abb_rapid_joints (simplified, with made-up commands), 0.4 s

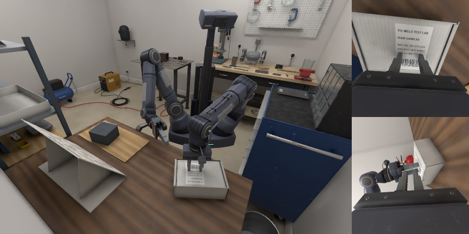R joints 68 3 41 139 100 51 -62, 423 -202 140, 80 57 -20, -21 -5 -98, 13. L joints -32 53 3 62 -20 78 44, 521 -64 86, 0 0 -100, 5 -100 0, 40. Torso joints 442. Base. Camera 986 -113 640, -84 -7 -53, -9 100 1
T_ROB_R: MoveAbsJ [68.3,3.4,40.7,139.0,99.6,50.9,-62.2], v10, fine, tool0;
T_ROB_R: g_MoveTo 13.2;
T_ROB_L: MoveAbsJ [-32.3,52.7,3.3,61.6,-19.6,77.9,43.5], v10, fine, tool0;
T_ROB_L: g_MoveTo 39.8;
Set_torso [441.7];
Set_base [0.0,0.0,0.0];

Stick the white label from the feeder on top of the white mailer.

T_ROB_R: MoveAbsJ [68.2,3.4,40.8,139.0,99.6,50.9,-62.2], v10, fine, tool0;
T_ROB_L: MoveAbsJ [-34.0,50.2,2.4,66.1,-21.2,74.1,45.7], v50, fine, tool0;
Set_base [0.1,0.1,0.0];
